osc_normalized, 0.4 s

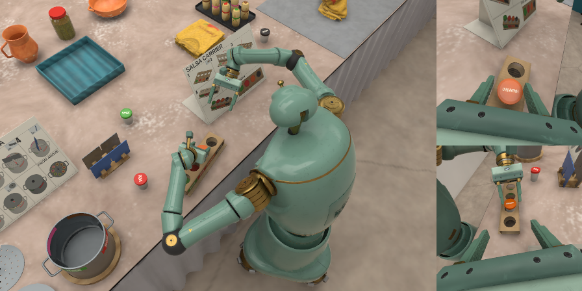R 510 -6 190, -22 74 -64, 93 35 8, 85. L 472 160 88, 25 -72 -65, -95 -32 0, 60. Base. Camera -118 708 1374, 35 -40 -85, -74 -67 0

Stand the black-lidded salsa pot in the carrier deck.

[-0.121, -0.411, 0.362, 0.112, -0.217, -0.340, -0.55, 0.482, 0.119, 0.067, -0.023, -0.013, 0.379, -0.25, 0.000, 0.000, 0.000]
